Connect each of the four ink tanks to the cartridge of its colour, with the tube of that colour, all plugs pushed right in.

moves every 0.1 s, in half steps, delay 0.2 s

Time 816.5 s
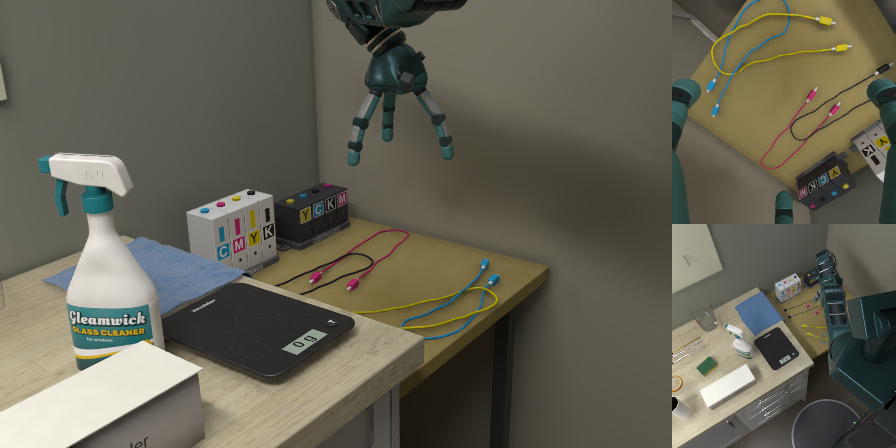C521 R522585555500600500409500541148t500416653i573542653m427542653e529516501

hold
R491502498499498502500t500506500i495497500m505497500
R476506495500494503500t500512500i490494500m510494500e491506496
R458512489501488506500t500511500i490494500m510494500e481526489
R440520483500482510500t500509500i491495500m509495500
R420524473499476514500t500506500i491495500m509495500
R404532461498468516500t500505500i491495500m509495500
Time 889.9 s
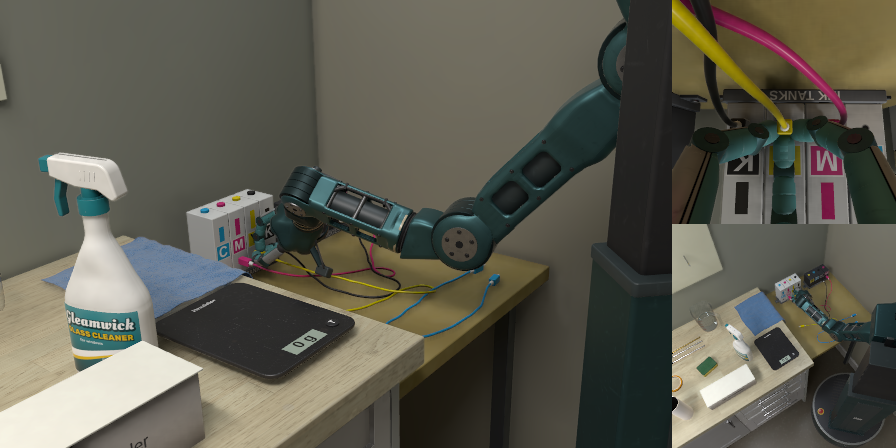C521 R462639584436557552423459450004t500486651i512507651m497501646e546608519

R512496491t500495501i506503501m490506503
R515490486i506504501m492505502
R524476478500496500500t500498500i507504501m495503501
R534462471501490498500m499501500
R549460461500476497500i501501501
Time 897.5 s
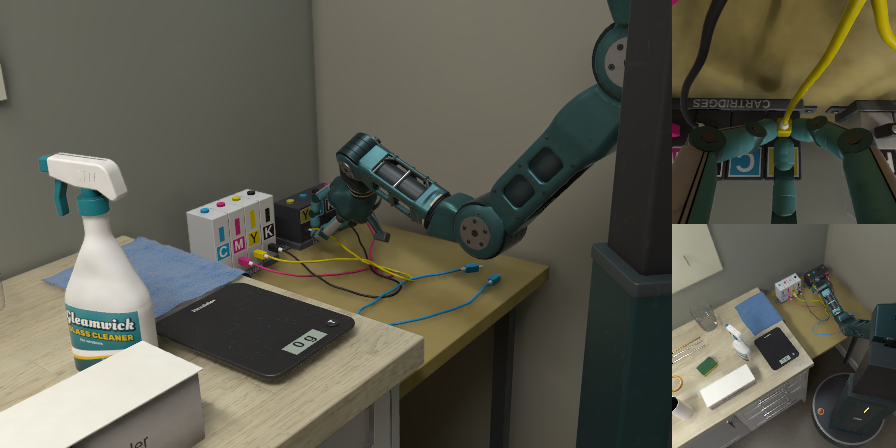C521 R488639609441567546421463452009t500485651i513507652m492505650e556610532

R495500504t500503499i496496498
R495498504i497496498
Ri497496498
Ri497496498
Rt500505498i495495497m501499499
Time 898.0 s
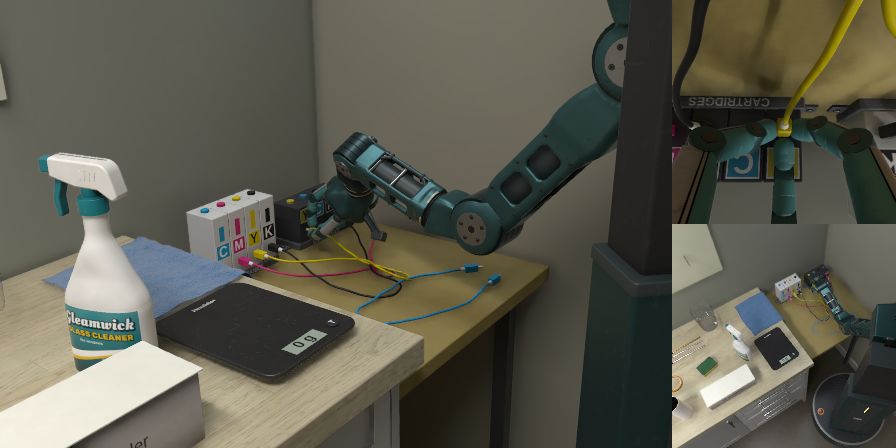C521 R487639610441567546421463451009t500485651i513507652m492505650e555609533

Ri494494497m502499499
Rt500509496i490492494m506497496
R499502502504500505500t500516492i481487488m514492491
R496504502507500508500t500524485i471481477m522487482
R496504502509500512500t500525484i469480474m520488483
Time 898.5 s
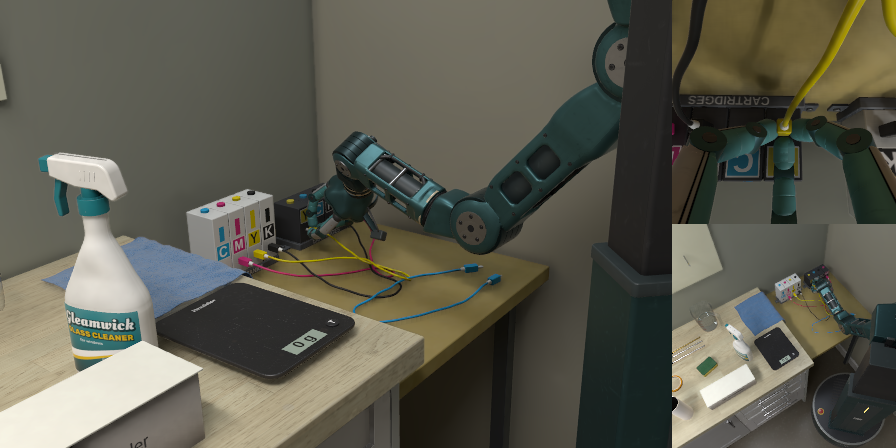C521 R487639610440565546421463451004t500486651i512507652m497502646e556609532

R495506504509500512500i470480474
R494508505507500510500i470480474
R491508506507500508500i470480474m518490485
R488506509i470480474
R486506512i470480474
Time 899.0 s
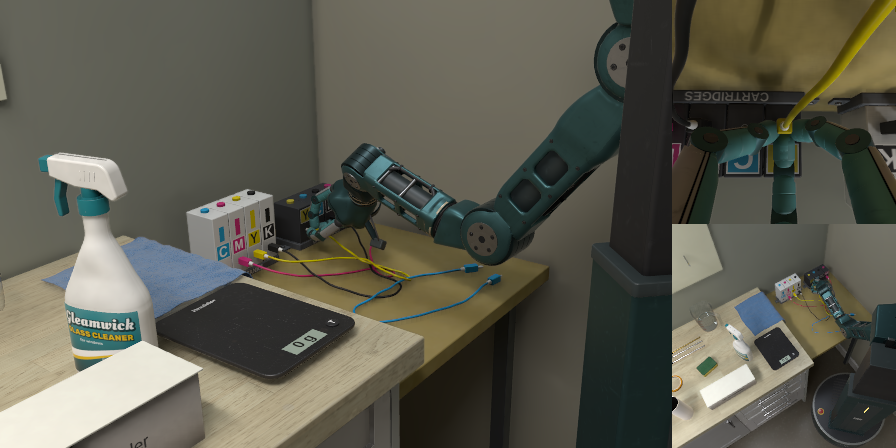C521 R486639610435557550424459449002t500487651i511507651m499501645e558612530

R486508512i470480474
R487506510i470480474
R485506514i470480475
R482506514i470480475m517490486
R481508516i468482474m518489485
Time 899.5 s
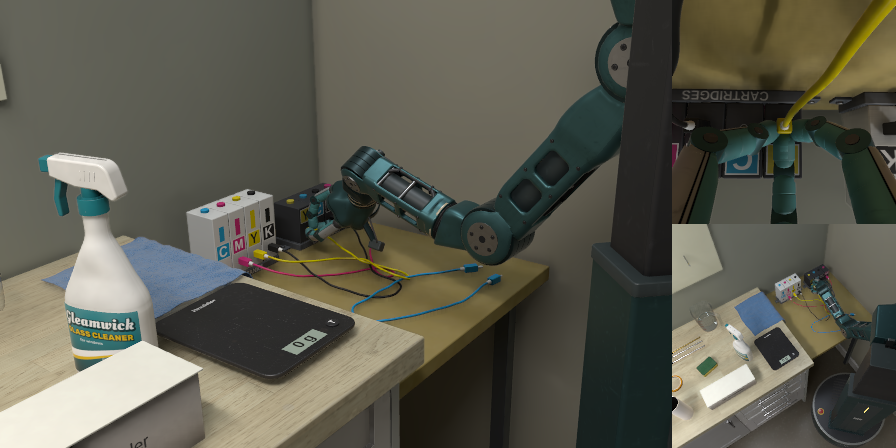C521 R486639611435556551425459448001t500487651i511507651m499501645e558612530

R483508513
R486508512
hold
hold
R494504505t500513493i482490489m510494493
R500500500t500501500i499500500m501500500
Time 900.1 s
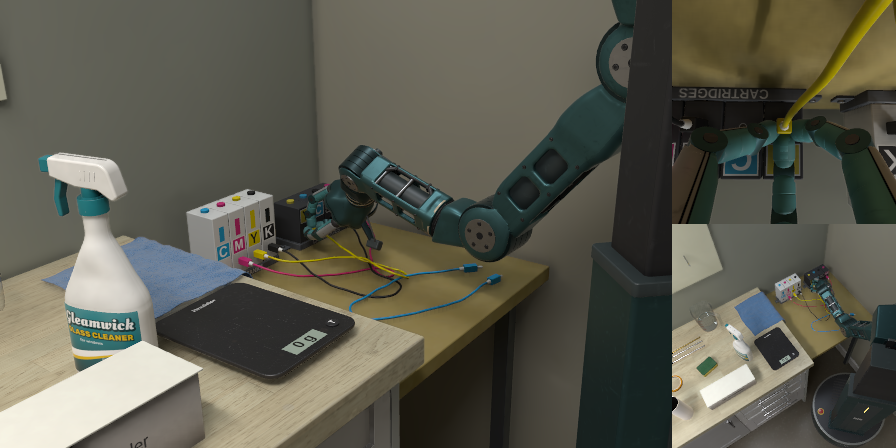C521 R485639612435556551425460448001t500487651i511507651m499500645e557611531

R501500498t500499500i501500500m499500500
R502500497t500499500i501501500m499501500
R505500496t500498499i501501499m498501500
R506500495t500502499i498499499m500500499
R512496491t500499499i501501499m497501500
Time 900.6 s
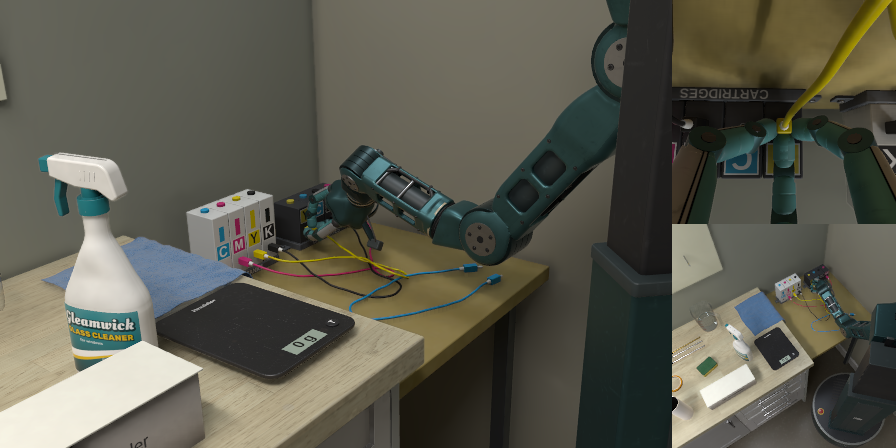C521 R485639611435556551425459448005t500484652i513508652m499501645e558612530

R518490486t500498500i502501500
R529486477t500494500i506503500m490506504
R536482472t500495501m488507506
R529486474m488507506
R519492484t500499501m491505504
